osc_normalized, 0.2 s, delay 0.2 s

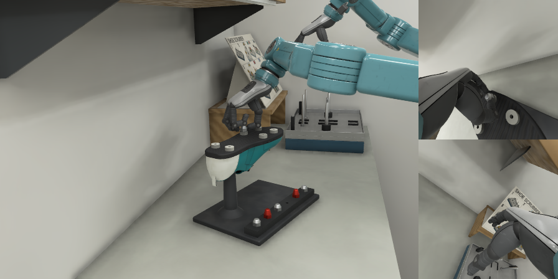R 532 -196 353, 0 0 -100, 100 0 0, 96, tips 15 -12 123, 21 106 124, 4 106 125. L 604 213 196, 0 -1 -100, -67 -74 0, 10, tips 17 -29 106, 18 -64 107, 6 -44 74. Base. Camera 197 1125 470, 47 -84 -28, -88 -48 -5

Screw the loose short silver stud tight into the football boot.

[0.000, 0.000, 0.000, 0.000, 0.000, 0.000, -1.00, 0.000, 0.000, 0.000, 0.000, 0.000, 0.000, 0.000, 0.000, 0.000, -0.001, 0.004, 0.005, -0.003, -0.001, -0.386, 0.92, 0.008, -0.040, -0.013, 0.008, 0.037, -0.012, 0.000, 0.001, -0.020, 0.000, 0.000, 0.000]
